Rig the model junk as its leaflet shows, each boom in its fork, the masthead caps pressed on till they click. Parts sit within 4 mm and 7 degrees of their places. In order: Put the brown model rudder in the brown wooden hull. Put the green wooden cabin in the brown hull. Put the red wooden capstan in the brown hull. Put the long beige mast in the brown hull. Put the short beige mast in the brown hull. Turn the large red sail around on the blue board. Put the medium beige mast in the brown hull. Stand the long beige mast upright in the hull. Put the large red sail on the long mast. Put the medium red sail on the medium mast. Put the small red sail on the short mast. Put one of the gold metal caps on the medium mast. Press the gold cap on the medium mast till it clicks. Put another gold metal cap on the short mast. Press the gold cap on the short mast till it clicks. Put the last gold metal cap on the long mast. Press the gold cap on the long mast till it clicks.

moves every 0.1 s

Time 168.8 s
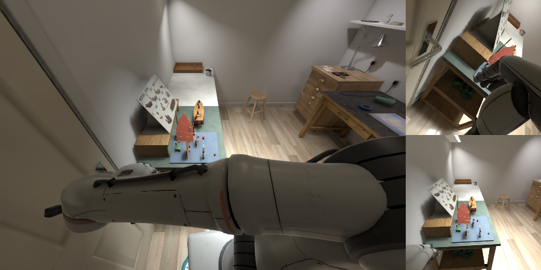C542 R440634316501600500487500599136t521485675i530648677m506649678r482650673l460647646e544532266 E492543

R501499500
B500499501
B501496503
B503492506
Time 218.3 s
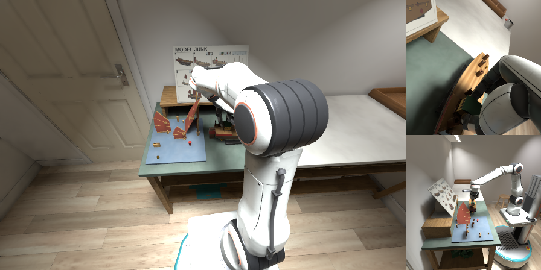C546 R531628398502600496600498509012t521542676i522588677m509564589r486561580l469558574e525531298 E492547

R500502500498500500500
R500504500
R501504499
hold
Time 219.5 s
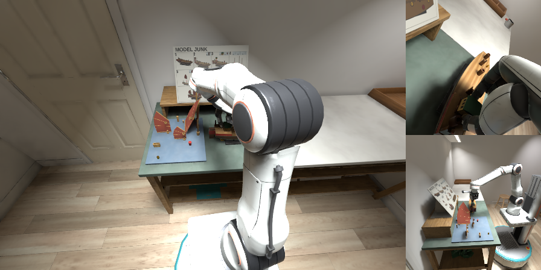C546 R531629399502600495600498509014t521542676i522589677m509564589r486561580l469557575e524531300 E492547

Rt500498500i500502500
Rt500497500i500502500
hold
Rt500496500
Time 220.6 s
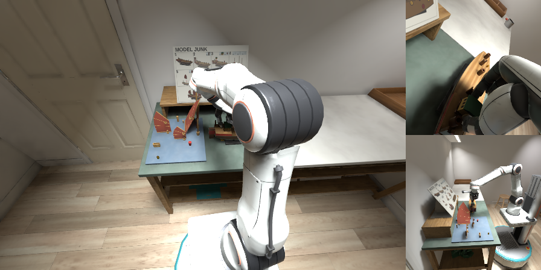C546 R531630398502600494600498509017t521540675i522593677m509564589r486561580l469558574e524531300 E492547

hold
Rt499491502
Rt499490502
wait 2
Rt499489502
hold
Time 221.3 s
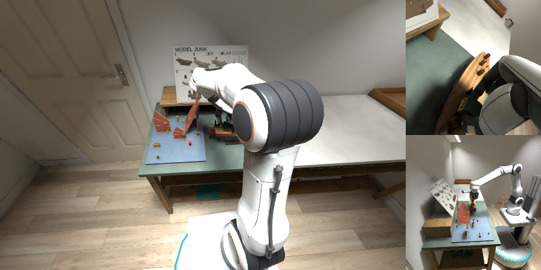C546 R531630398502600495600498509018t521539676i522593677m509564589r486561580l469558574e524531300 E492547

hold
R499498500t500488502
R499496502
R499497501t500489501
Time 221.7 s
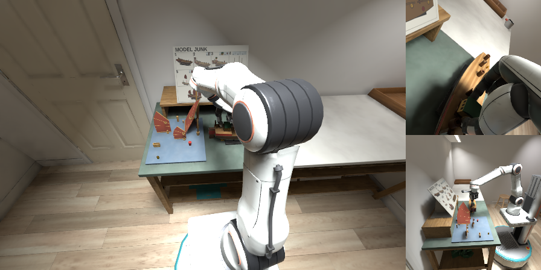C546 R531629399502600494600498509023t520534677i522593677m509564589r486561580l469558574e524531300 E492547

hold
hold
Rt501499500
Rt501504500m499498517r500496514l501498510
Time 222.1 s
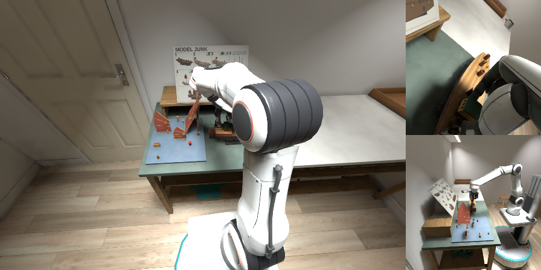C546 R531629399502600494600498509029t520528677i522593677m509564589r486561580l469558575e524531300 E492547

Rt501508500i500498501
Rt501509499
Rt501509499i499496500
Rt501508499i500494499
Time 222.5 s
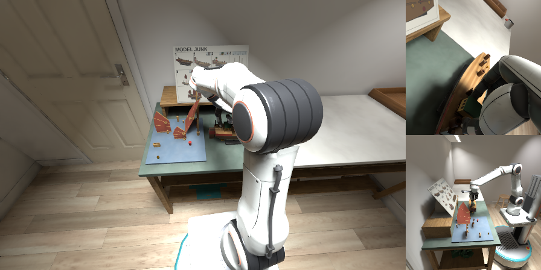C546 R531629399502600495600498509018t520537677i522591678m509562605r486557593l469556584e524531300 E492547

R501499500i500494500
Rt501504500
Rt501502499i500499499
Rt502505499i501495498m500500497r500500498l501500498
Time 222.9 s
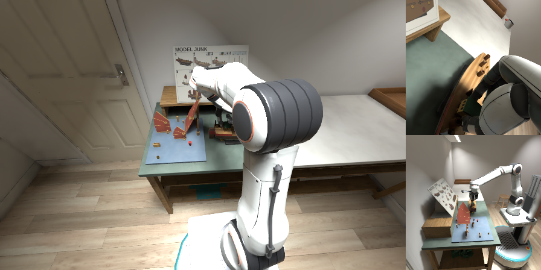C546 R531629399502600495600498509014t520540676i522588678m509562606r486557593l469556584e524531300 E492547

Rt502506499i501494498m500499495r500500496l501501496
Rt501503499i500497499m500500495r500500496
Rm500500495r500500496l501501496
Rm500500496r500500496l500501497
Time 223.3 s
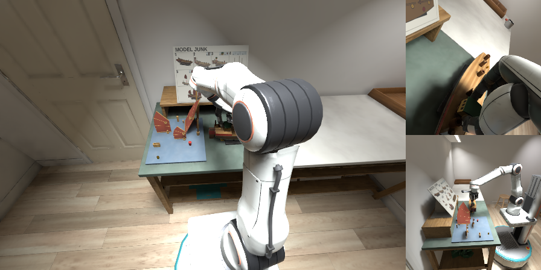C546 R531629399502600495600498509014t521540676i522588678m509562599r486557588l470557579e524531300 E492547

Rt501503500m500500496r500501496l500501497
hold
hold
R501499498
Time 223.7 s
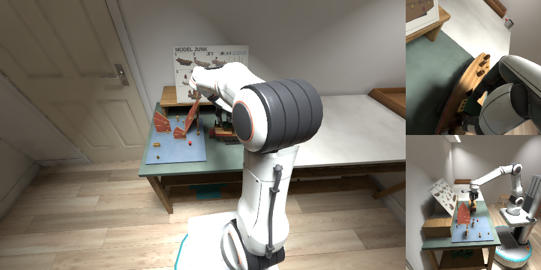C546 R531629399502600495600498509014t521540676i522588678m509562596r486558585l469558577e524531300 E492547

R501500496
R501501497
R500502499t500505499i500496499m500500499r500501499
hold
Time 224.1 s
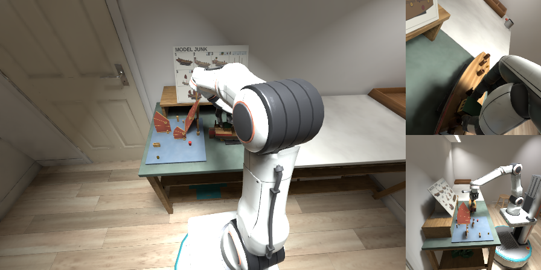C546 R531629399502600495600498509014t521540676i522588678m509562596r486558585l469558577e524531299 E492547

hold
R501500499
hold
hold
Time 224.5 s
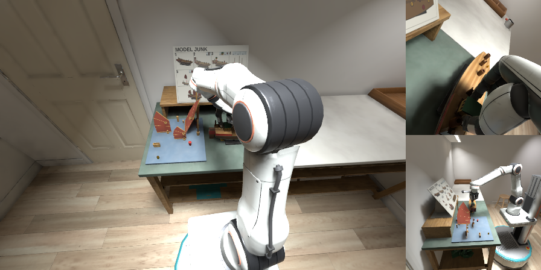C546 R531629399502600495600498509014t521540676i522588678m509562596r486558585l469558577e524531300 E492547

hold
R501500498
hold
Rm500500499
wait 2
Rt500502500i501498500
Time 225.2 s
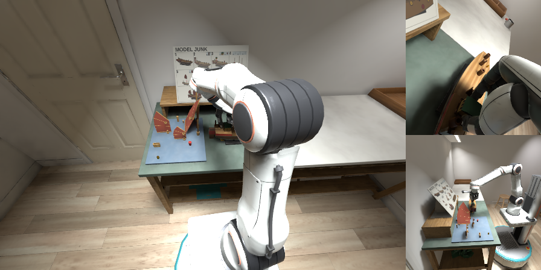C546 R531630398502600495600498509014t521540676i522588678m509563595r486558585l469558577e524531299 E492547

Rt500501500i500499500m500500501
Rt500499500i500501500
Rt500498500i499502500
Rt500497500i500502500
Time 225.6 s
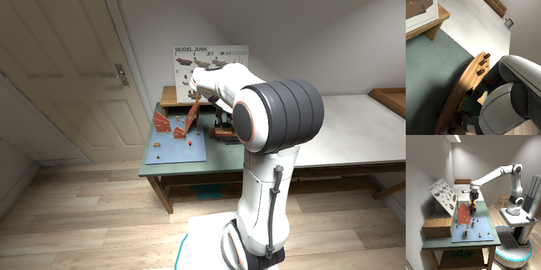C546 R531630398502600495600498509015t522540676i522590678m509563596r486558585l469558577e524531299 E492547

Rt500496500i500503500
Rt500495500
Rt499494500
hold
Rt499496500
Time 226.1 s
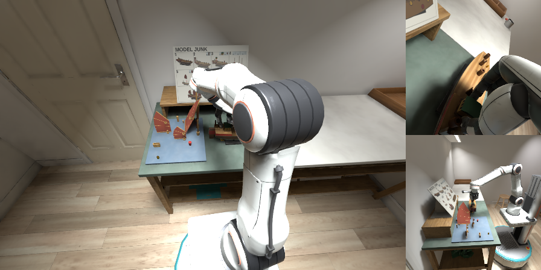C546 R531630398502600495600498509020t522536676i522592678m509563596r486558585l469558577e524531299 E492547

hold
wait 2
R500494499t499496501
R500488499
R500482499
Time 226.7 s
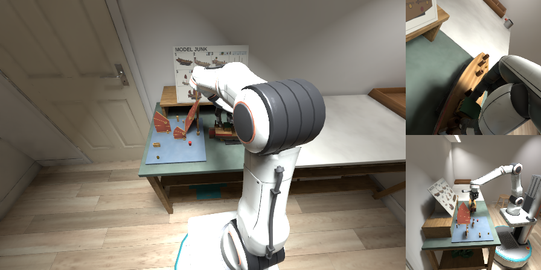C546 R531627398502600495600498509023t521533677i522592678m509563596r486558585l469558577e524531299 E492547

R500480499t499500500
R500482499t500504500i499501500r500500501
R501488499t500505500i499503500m500500503r500500503l500498503
R501494499r500498504l501497504
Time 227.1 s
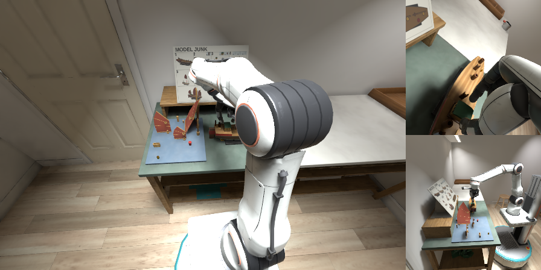C546 R531620398502600495600498509021t521535677i522593678m509563597r486558586l469557578e525530297 E492547

Rm499501505r500498505l501498504
Ri500501500m499500503r500498504l501499503
R500499500m500500503r500500503l500500503
Rm500500503r500500502
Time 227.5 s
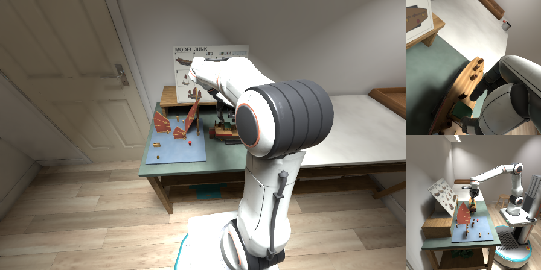C546 R531620398502600495600498509021t521537677i522596678m509562601r486556591l470555583e525530297 E492547

R501499499t500495501i499508501m500500503
Rt500479503i499525503
Rt500461501i499536501m500499502r500501501
Rt501457498i501541497
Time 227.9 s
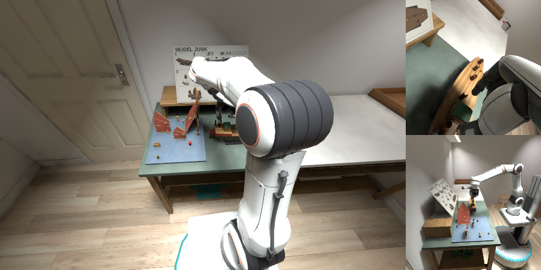C546 R531620398502600495600498509054t521516680i521621681m509562604r486556593l470555584e525530297 E492547

Rt501468495i501528495l501500501
Rt500484497
hold
hold
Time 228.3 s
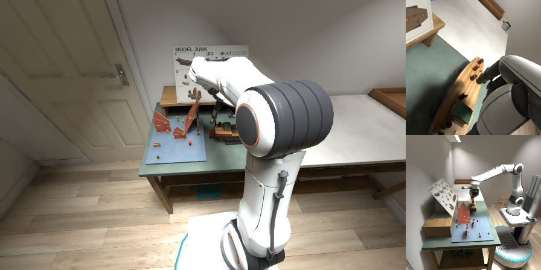C546 R531620398502600495600498509100t521484675i521649676m509562605r486557593l470555585e525530297 E492547

R500490499t500508502i500497501
R500478499t500514501i500492502
R500466499t500515501i500489502
R500457499t500511500i500486501
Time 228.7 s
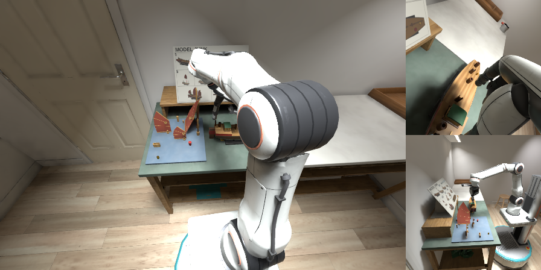C546 R531611398502600495600498509082t521498677i522640678m509562605r486557593l470555585e526530295 E492547

R498451498500498500500t500511500i500488500
R493449497500495500500t500512500i500490500
R486456494500490500500t500512500i500489500
R479466492500485500500t500511500i500489500
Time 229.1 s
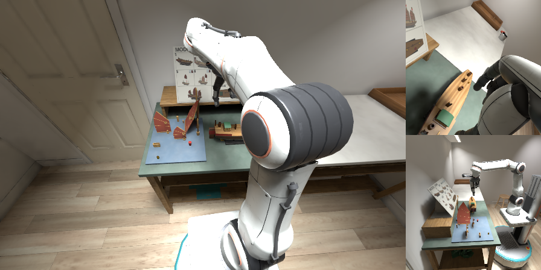C546 R527590397503600496598498517060t521512677i522625678m509562605r486557593l470555585e526529291 E492547

R476479492500482500500t500509499i500489500
R474490492501481500500t500508494i500489494
R475496491501482501500t500509487i500489487
R475496491501482501500t500508486i501488480
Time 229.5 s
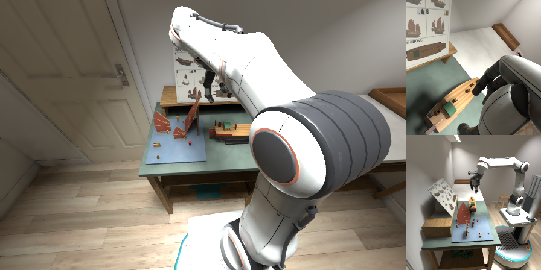C546 R516584394504600497590498544039t522524671i522608672m509562605r486557593l470555585e528527282 E492547

R475496492501482501500t500503491i502490484
R475497491501482501500t502505490i502490492
R476497491501482501500t502510492i500497498
R475496492501482502500t501505494i500496500
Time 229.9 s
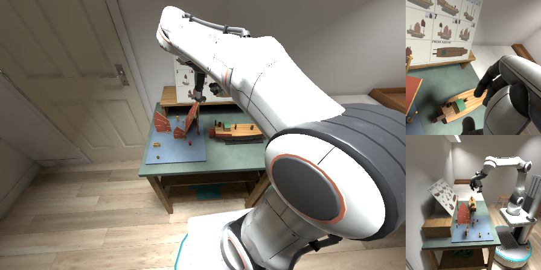C546 R505583391505600499574497567025t523533656i524596656m509561605r486557593l470555585e531526275 E492547

R475496492501481502500
R475497491501482501500t500499500
R475497491502482501500t500501500i500499500
R475500492501481502500
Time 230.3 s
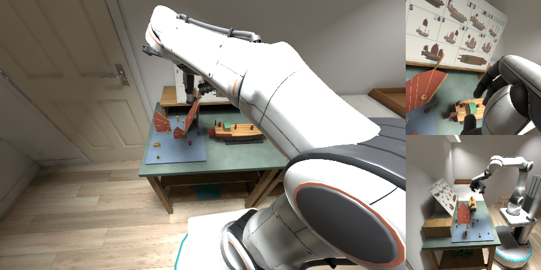C545 R493582388504600501553497585022t523535654i524595657m509561605r486557593l470555585e534526269 E492547

R476510492501482502500t501504499i501497499m500500499r499500499l500501499
R478522493501483502500t501503500i500499500m500500501r499500500l500501500
R484536495501488502500i500498499m500501500
R491545497501493502500t500504500i500496499m500500497r500500498l500500498
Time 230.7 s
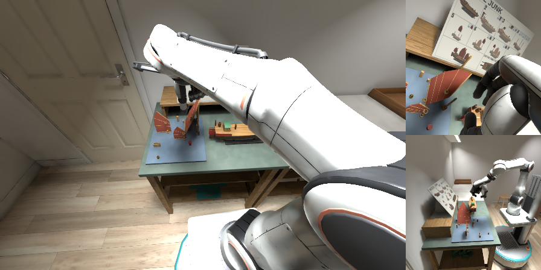C545 R484591385503600503531497595018t524538654i524593656m509561605r486557593l470556584e537527265 E492547

R496546498t500499500i500501500m500501500r500500501l500499500
R500542499500499501500t500500501m500500502
R501539500t500499501
R502539500t500501500m500500501
